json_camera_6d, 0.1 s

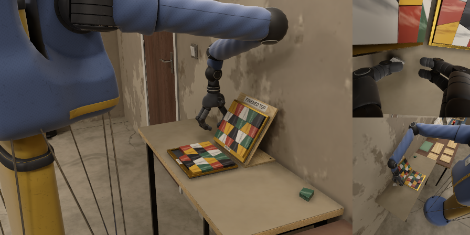R 178 50 1687, 3 95 32, -92 16 -37, 35, tips 0 -30 159, 15 28 160, -15 28 160. Base. Camera 669, -4 -94 -33
{"arm": {"position": [0.178, 0.050, 1.687], "rotation": [0.396, 0.285, -0.873, -0.918, 0.157, -0.365], "gripper": 0.035, "thumb": [0.000, -0.030, 0.159], "index": [0.015, 0.028, 0.160], "middle": [-0.015, 0.028, 0.160]}, "base": [0.000, 0.000, 0.000]}

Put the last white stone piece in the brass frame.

{"arm": {"position": [0.198, 0.042, 1.708], "rotation": [-0.016, 0.331, -0.943, -0.999, 0.032, 0.028], "gripper": 0.035, "thumb": [0.000, -0.030, 0.159], "index": [0.015, 0.028, 0.160], "middle": [-0.015, 0.028, 0.160]}, "base": [0.000, 0.000, 0.000]}
